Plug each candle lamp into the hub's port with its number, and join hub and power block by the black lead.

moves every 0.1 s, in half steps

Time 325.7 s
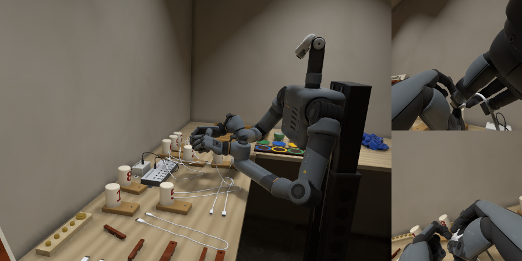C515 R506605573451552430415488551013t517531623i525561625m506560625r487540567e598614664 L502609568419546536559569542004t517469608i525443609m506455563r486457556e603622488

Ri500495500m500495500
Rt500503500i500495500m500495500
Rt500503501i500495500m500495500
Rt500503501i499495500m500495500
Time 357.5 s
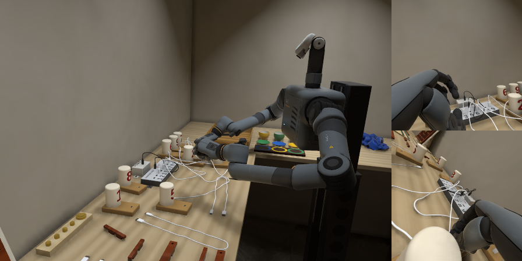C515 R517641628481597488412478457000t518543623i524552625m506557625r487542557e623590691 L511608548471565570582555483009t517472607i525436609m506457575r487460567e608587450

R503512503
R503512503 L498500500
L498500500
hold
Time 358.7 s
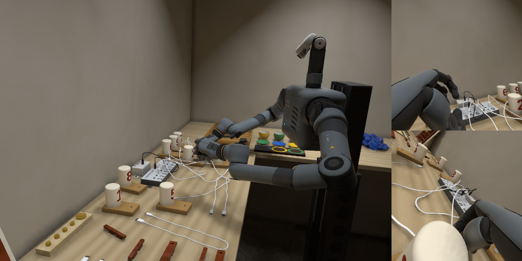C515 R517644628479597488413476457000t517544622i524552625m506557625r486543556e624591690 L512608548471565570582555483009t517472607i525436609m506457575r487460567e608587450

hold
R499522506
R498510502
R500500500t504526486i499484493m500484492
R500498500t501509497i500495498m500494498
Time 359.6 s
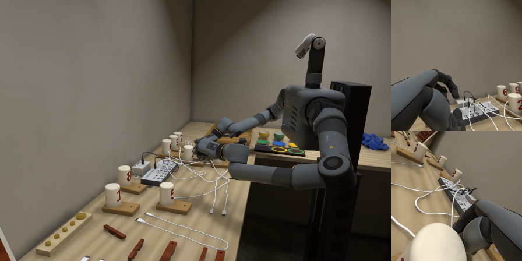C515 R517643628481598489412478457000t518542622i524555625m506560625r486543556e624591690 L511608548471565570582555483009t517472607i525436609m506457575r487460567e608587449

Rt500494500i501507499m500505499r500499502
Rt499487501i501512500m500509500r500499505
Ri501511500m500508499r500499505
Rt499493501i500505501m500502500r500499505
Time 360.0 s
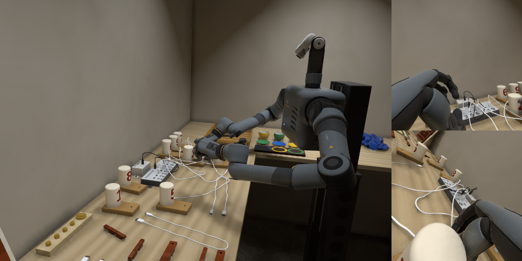C515 R517643628481598489412478457020t517530623i525566624m506569624r487542561e624591691 L511608548471565570582555483009t517472607i525436609m506457575r487460567e608587449

R500498500i500500501m500497500r500499505
R500486500i500498500r500499504
R500468500t500497500i500501500m500501500r500499503
R500446500m500502500
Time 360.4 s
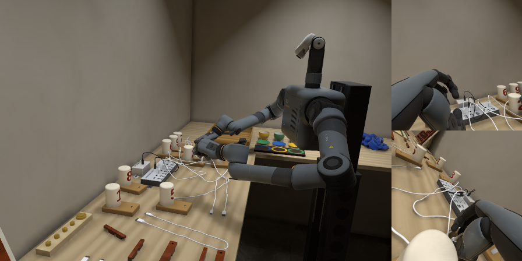C515 R517640628481598489412478457020t516529624i525565625m506566625r487540566e623589691 L511608548471565570582555483009t517472607i525436609m506457575r487460567e608587449

R500434498
R500454498
hold
hold
hold
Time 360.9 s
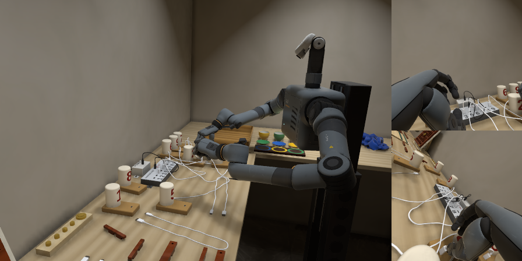C515 R517631628481598489412478457024t516526623i525567625m506568625r487540566e622584694 L511608548471565570582555483009t517472607i525436609m506457575r487460567e608587449

hold
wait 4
L500498500
Le507514503
hold
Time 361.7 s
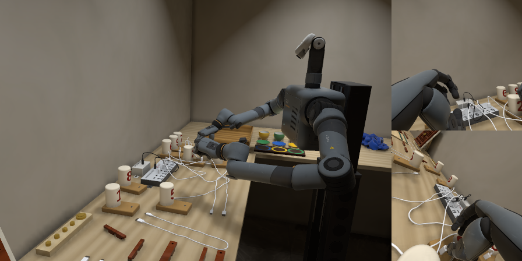C515 R517631628481598489412478457024t516526623i525567625m506568625r487540566e622584694 L511608548471565570582555483009t517472607i525436609m506457575r487460567e608588450

L497504497500500500500e513518503
Le515518505
Le515516505
Le492480492
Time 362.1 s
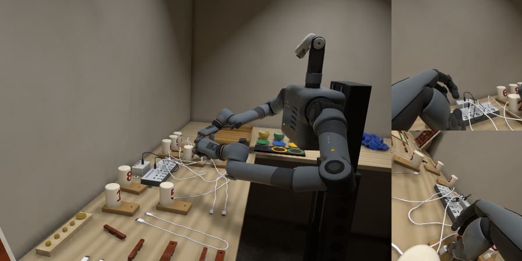C515 R517631628481598489412478457024t516526623i525567625m506568625r487540566e622584694 L511608548471565570582555483009t517472607i525436609m506457575r487460567e609590451

Le523530511
R500496500t500498500i500503500m500502500 L497504497496496501500t500503500i500496500e499492496
R500480500t500495500i500505500m500505500 L488512494491488506500e544588541
R500462500498500500500m500504500 L479526490482480510500e550618560
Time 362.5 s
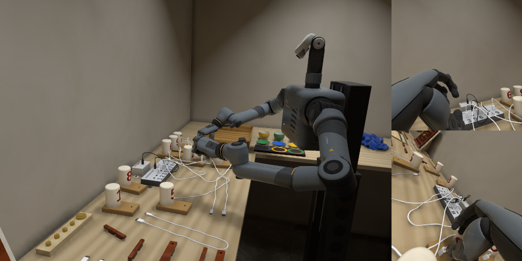C515 R517628628481598488412478457030t516523623i526570625m506571625r487540566e622583694 L509606547465564569580558486013t517474607i526433609m506457575r487460567e609589451

R497450497494500501500 L477548489470470511500
R494446491490500500500 L477560489457464512500
R488450484482500502500 L473542488459466509500
R483454477474502504500 L469528489460474503500
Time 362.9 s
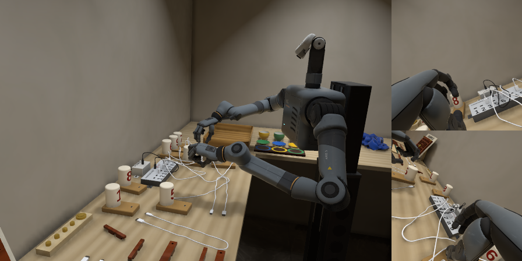C515 R516618626480596481413474459033t516522623i526572625m506572625r487540566e621578696 L504616544450575543579560488014t517475607i526432609m506457575r487460567e616611465

R477458470468502505500 L467528491457488489500
R475462469466502505500 L465526489453502474500
R472466467462502506500 L464526487451508466500
R472468467460502505500 L466526487453514465500
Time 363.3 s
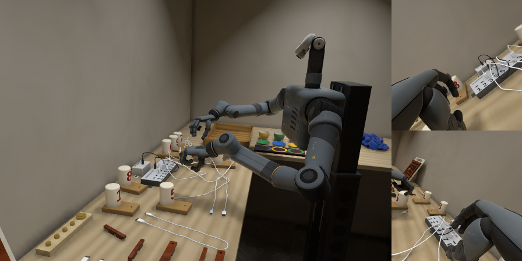C515 R510609617476586455413460470033t516522623i526572625m506572625r487540566e619583694 L496623541465593510588536469014t517475607i526432609m506457575r487460567e597601462

R474468467458502505500 L471526488467528471500
R476470466456502506500 L470526486481544478500
R475468462457502508500 L469528482489552480500
R473470463459502507500 L467528481491554479500
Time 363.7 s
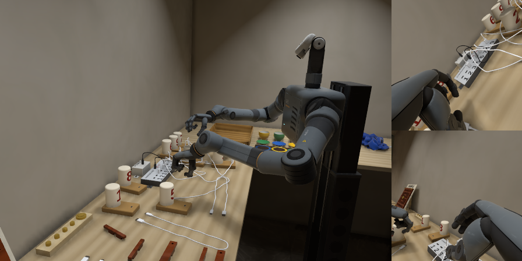C515 R504601609472566430415449486033t516522623i526572625m506572625r487540566e616593689 L490629537483599502577514438014t517475607i526432609m506457575r487460567e584585459

R473470463462502504500 L465530481494552481500
R474472467464502504500 L466532485494550483500
R476472466468502505500 L469534489495544485500
R478472466472502504500 L475536489495538487500
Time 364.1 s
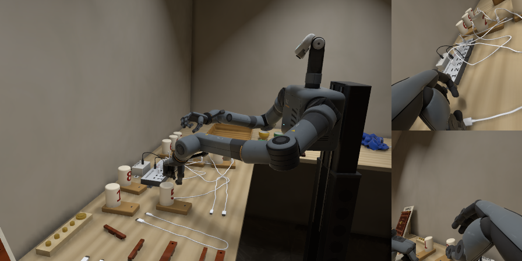C515 R498594601469545417417445501034t516522623i526572625m506572625r487540566e612603681 L483637534497600501552503415014t517475607i526432609m506457575r487460567e572577465

R479474468479502505500 L484542493498526490500
R482480473484500503500 L493546497499514496500
R490488484492500502500 L498532498
hold
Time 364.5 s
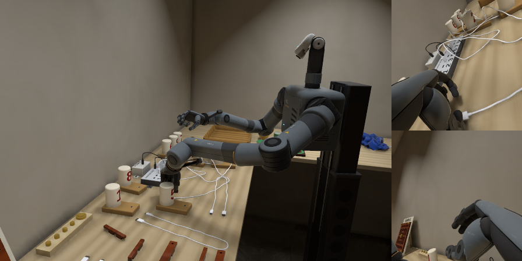C515 R495590596468537413418444507034t516522623i526572625m506572625r487540566e608610674 L481644533500600500544500410014t517475607i526432609m506457575r487460567e568580471

hold
R502498502
hold
hold
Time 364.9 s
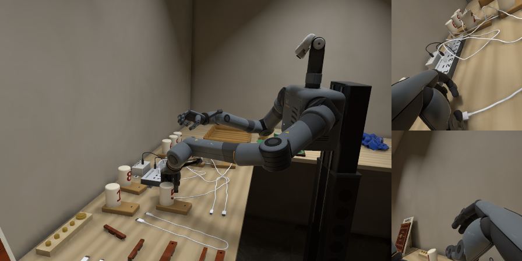C515 R495590596468537413418444507034t516522623i526572625m506572625r487540566e608610674 L482644533500600500544500410014t517475607i526432609m506457575r487460567e568580471

L514510497496498511500t500495500i499505500
L528518498493496524500
L528528498492496530500i500505500
L518532500494496528500t500501500i500501499
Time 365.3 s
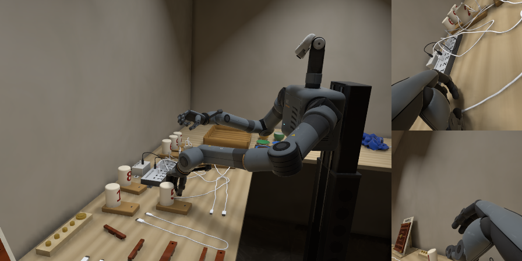C515 R495590596468537413418444507034t516522623i526572625m506572625r487540566e608610674 L485649532483598495546503411006t517470607i525437609m506457575r487460567e574581465

L509536502497498515500t501498499i500504498m500500498r500500498
L503532503t500499500i500501500m500499500r500500501
L500520502t500499499i500503499r500500499
Lt499500501i500499501m500500501r500500501
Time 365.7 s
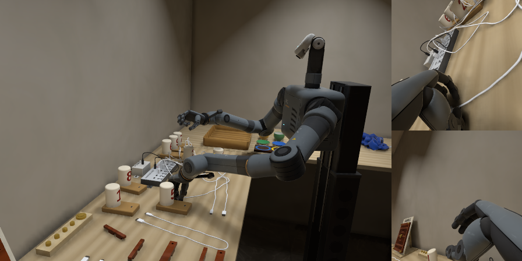C515 R495590596468537413418444507034t516522623i526572625m506572625r487540566e608610674 L486654533479598494546505412005t518469607i525440608m506456574r487460566e577585465

hold
Lt500500501i500498501
hold
hold
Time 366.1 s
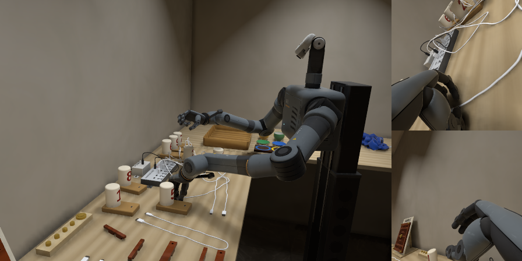C515 R495590596468537413418444507034t516522623i526572625m506572625r487540566e608610674 L486654533479598494546505412005t517469608i525438609m506456575r487460567e577585465

L500502500
hold
L500504500t500497500i500503500
Lt500495500i500505500
hold
Lt500497500i499505500
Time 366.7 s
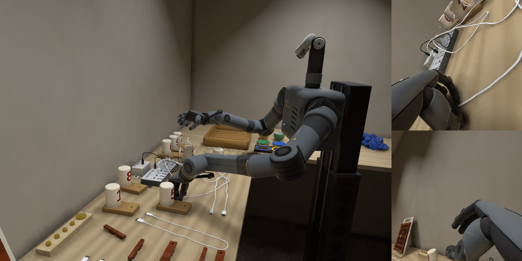C515 R495590596468537413418444507034t516522623i526572625m506572625r487540566e608610674 L486654533479598494546505412000t517465608i525443609m506456575r487460567e577585465

Lt500498500i500505500
Lt500497500i500505500
Lt500497500i500504500
Lt500496500i500504500
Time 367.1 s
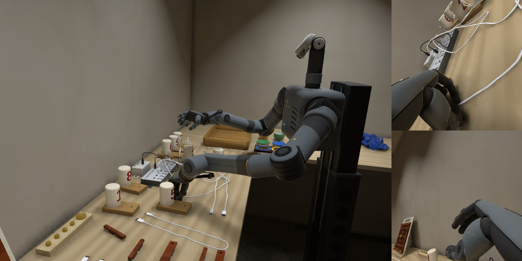C515 R495590596468537413418444507034t516522623i526572625m506572625r487540566e608610674 L486654533479598494546505412000t517462608i524448609m506456575r487460567e577585465

Lt500496500i500504500
Lt500496500i500504499
Lt500499499i500501499
Lt501496498i500504498m500500499r500500499
